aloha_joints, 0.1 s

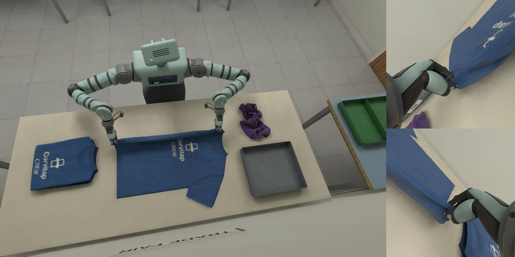R joints 25 83 6 133 82 -88 77, 505 -324 80, 16 0 -99, 99 0 16, 0, tips 15 37 102, 18 51 106, 2 49 105. L joints 33 85 -4 134 81 -87 82, 508 301 80, 16 -1 -99, -99 1 -16, 1, tips 14 -36 102, 18 -50 105, 4 -50 105. Torso joints 114. Base. Camera 957 3 1202, -38 12 -92, 16 99 6
[0.579, 1.485, -0.071, 2.344, 1.413, -1.524, 1.438, 0.01, 0.014, -0.036, 0.102, 0.018, -0.050, 0.105, 0.004, -0.050, 0.105, 0.435, 1.442, 0.097, 2.324, 1.431, -1.535, 1.348, 0.00, 0.015, 0.037, 0.102, 0.018, 0.051, 0.106, 0.002, 0.049, 0.105, 0.114, 0.000, 0.000, 0.000]

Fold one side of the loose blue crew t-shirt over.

[0.490, 1.488, -0.024, 2.389, 1.377, -1.508, 1.456, 0.00, 0.017, -0.062, 0.087, 0.016, -0.028, 0.094, 0.004, -0.039, 0.099, 0.348, 1.425, 0.144, 2.368, 1.395, -1.528, 1.359, 0.00, 0.017, 0.063, 0.087, 0.016, 0.027, 0.094, 0.004, 0.038, 0.099, 0.114, 0.000, 0.000, 0.000]
